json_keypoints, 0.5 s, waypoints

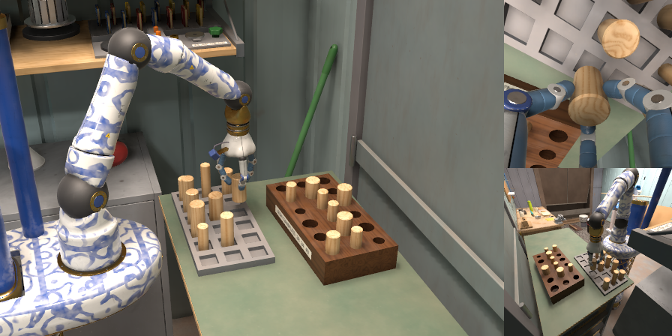R 483 141 122, 0 0 -100, 8 100 0, 34, tips 0 -24 146, 22 13 146, -22 13 146. Base. Camera -35 -1300 989, 32 82 -48, 93 -36 0
{"arm": {"points": [482.9, 141.1, 241.5, 480.7, 114.1, 121.5, 484.9, 168.4, 121.6], "thumb": [0.0, -24.4, 146.3], "index": [22.1, 13.3, 146.2], "middle": [-22.1, 12.9, 145.9]}, "base": [0.0, 0.0, 0.000]}

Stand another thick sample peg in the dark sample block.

{"arm": {"points": [539.1, 55.9, 290.1, 538.1, 36.6, 170.0, 540.2, 76.1, 170.1], "thumb": [0.0, -14.1, 142.6], "index": [8.9, 5.5, 140.5], "middle": [-9.8, 5.5, 140.3]}}
